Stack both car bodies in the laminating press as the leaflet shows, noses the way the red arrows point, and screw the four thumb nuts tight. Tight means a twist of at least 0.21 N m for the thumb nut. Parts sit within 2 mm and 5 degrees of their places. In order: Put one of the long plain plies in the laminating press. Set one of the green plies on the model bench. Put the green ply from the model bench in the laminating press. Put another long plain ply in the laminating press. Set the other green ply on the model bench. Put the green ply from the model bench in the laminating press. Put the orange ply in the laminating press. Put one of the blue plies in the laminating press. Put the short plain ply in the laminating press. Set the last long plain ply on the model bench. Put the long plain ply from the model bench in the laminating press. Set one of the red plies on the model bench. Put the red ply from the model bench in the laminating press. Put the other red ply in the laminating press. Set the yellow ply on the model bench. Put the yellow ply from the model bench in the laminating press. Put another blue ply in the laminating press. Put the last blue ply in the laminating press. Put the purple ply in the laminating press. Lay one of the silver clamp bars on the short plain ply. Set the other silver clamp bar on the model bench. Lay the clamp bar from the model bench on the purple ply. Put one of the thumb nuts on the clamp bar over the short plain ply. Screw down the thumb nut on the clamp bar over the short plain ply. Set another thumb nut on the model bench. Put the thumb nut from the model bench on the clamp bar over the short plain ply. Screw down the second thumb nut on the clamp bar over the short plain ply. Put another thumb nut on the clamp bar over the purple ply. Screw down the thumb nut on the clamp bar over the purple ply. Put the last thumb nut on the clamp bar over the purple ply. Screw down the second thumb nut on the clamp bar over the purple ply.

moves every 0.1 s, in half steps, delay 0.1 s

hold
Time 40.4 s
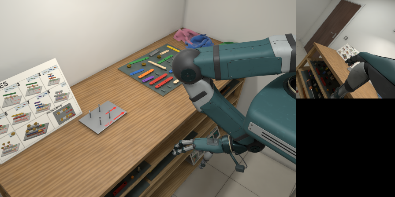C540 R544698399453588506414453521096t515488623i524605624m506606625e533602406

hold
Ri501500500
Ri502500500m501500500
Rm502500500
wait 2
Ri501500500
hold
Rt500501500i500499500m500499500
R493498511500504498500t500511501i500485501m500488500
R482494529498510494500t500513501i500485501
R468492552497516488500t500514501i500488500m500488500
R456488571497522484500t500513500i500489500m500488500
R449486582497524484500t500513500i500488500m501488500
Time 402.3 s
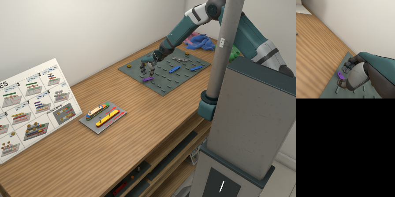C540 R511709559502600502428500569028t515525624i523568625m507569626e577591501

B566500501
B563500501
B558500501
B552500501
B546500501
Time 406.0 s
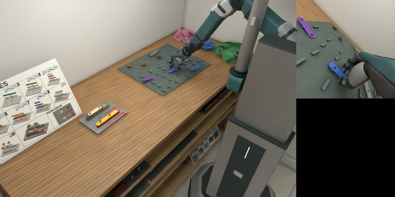C540 R550726595502600502428500569015t516531624i524561625m506561625e606599542

Rm500490496
Ri498490497
hold
hold
R500488500
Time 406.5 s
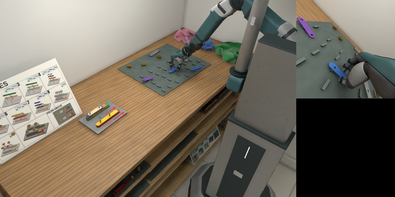C540 R550726595502600502428500569015t516532624i524561625m507561625e606599542

R500474500
R500452498
R498436489500498500500
R489436465502492500500
R483448440504488501500
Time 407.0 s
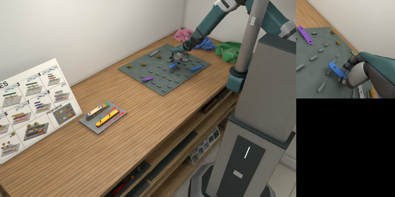C540 R549715594502600503427500568015t516532624i524561625m507561625e608593539

R482464435504486501500
R484478446502488500500
R488490467
hold
hold
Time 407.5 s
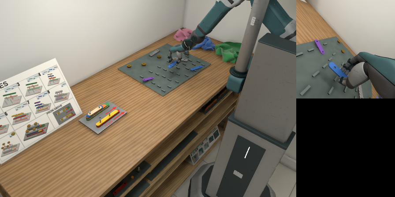C540 R545708582501600505421498561015t516532624i524561625m507561625e609584531

hold
B498500501
B493500500
B485500500
B476500499
B468500499
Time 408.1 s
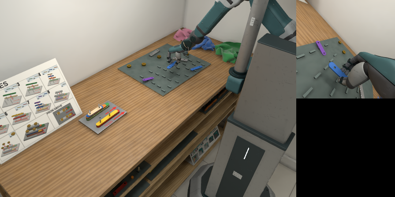C540 R543708580501600504421498561015t516532624i524561625m507561625e607584529

B461500499
B454500499
B448500499
B442500499
B437500499
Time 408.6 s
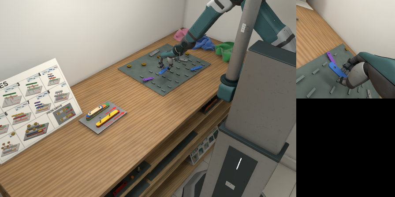C540 R528708561501600505421498561015t516532624i524561625m507561625e589584508

B433500499
B430500498
B427500498
B426500498
B427500499
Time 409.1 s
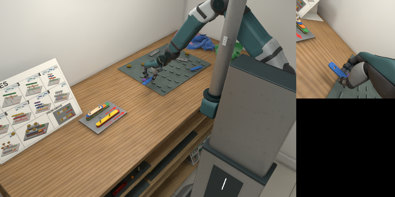C540 R507708537501600505421498562015t516532624i524561625m507561625e570584486

B427500499
B428500499
B431500498
B435500499
B439500499
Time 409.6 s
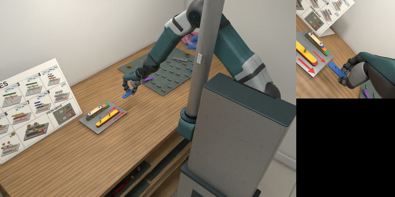C540 R480708506501600505422498562015t516532624i524561625m507561625e541584452

B445500499
B450500499
B456500499
B464500499
B472500499
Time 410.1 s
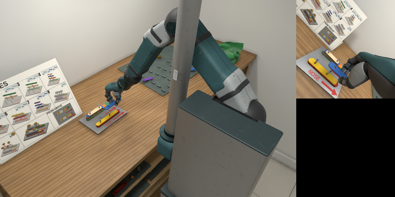C540 R464708488501600505422498562015t516532624i524561625m507561625e527584436

B480500500
B487500500
hold
Rt501519493m499491496
hold
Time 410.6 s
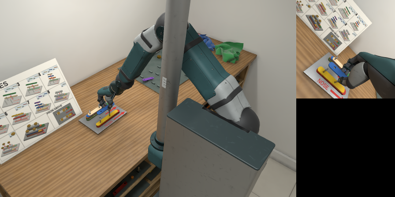C540 R458708481501600505422498563015t516532624i524561625m507561625e521584429

hold
hold
hold
hold
R495510493500500502500
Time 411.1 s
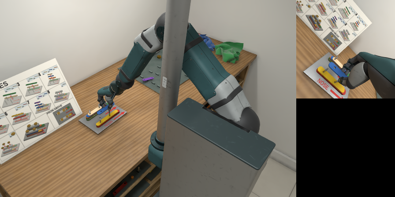C540 R458708481501600505422498563014t515532624i524561625m507561625e521584429

R490520486499500504500
R490524486499500504500
R495522493
R499514496
hold
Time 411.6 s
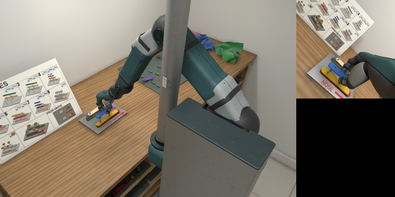C540 R456713479499600504422497563014t515532624i524561625m507561625e518587430

hold
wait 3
R500498502
hold
hold
hold
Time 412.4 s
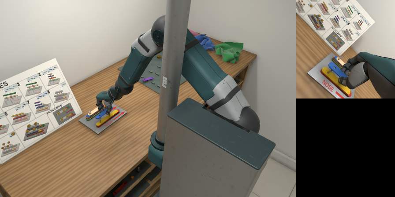C540 R456713479499600504422496563014t515532624i524561625m507561625e518587430

R502502500
R502504500500502500500
R502506500
R500506500
R500504500500500500500
R500502500
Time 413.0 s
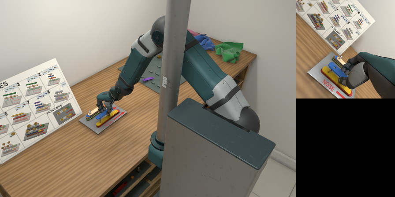C540 R456714479499600504423496563014t515532624i524561625m507561625e518588430

R500502498
R502502498
R502502498
R500502500
R500502500
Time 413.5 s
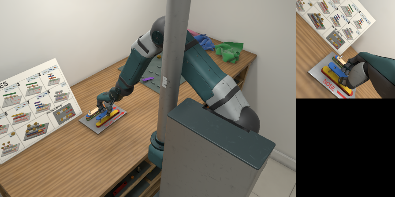C540 R456715479499600504423496563014t515532624i524561625m507561625e517589431

R500504500
hold
hold
hold
R500504500
R500510500
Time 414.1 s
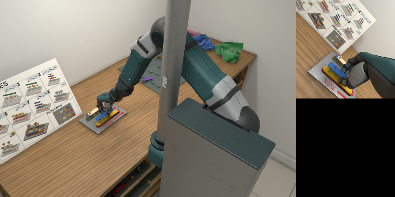C540 R456715479499600504423496563014t515532624i524561625m507561625e517589431

R500512500
R498508500
R500508500
R500508500
R500506500
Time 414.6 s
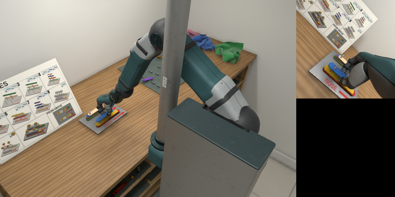C540 R456718479499600504423496563014t515532624i524561625m507561625e516591432

hold
hold
R502502498
hold
R502502498
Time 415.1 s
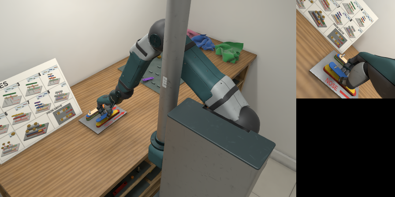C540 R456719478499600504423496563014t515532624i524561625m507561625e516591432

R502500500
R502500502t503519494i498489496m499491497
hold
R498500502
hold
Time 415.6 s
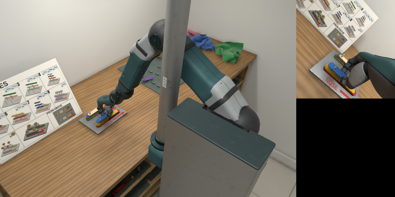C540 R456719479499600504423496563015t515531624i523561625m506561626e516592432

R498500500
R498500498
hold
R501500496
R502500498
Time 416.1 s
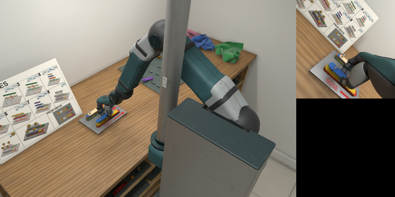C540 R456719478499600504422496563015t515531624i523561625m506561626e516592432

R502500500
hold
hold
R502502500
hold
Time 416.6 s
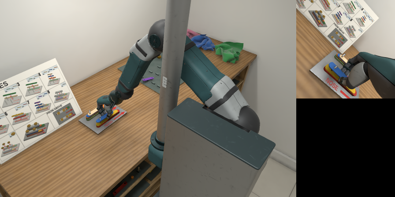C540 R456719478499600504423496563015t515531624i523561625m506561626e516592432

R500500500
hold
R500500500
R500504500
R500510500
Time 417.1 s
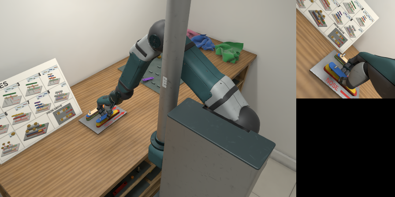C540 R456720479499600504423496563015t515531624i523561625m506561626e516592432

R500512500
R500514500
R502510500
R502506500
hold
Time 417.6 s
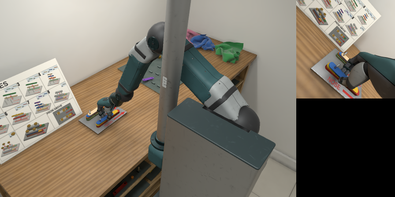C540 R456723479499600504423496563015t515531624i523561625m506561626e515594433

hold
hold
Rt501510497i500495498m500496498
Rt500501500i500499500m500499500
Rt500498500i500502500m500502500
Rt500496500i499504500m500504500
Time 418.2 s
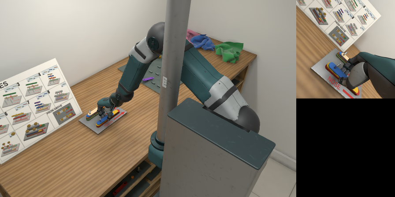C540 R456723479499600504423496563018t515529624i523562625m506562626e515594433

Rt500495500i500506500m500508500
Rm500506499
Rt500498500
hold
Rm500499500
Rm500499500
R500488500
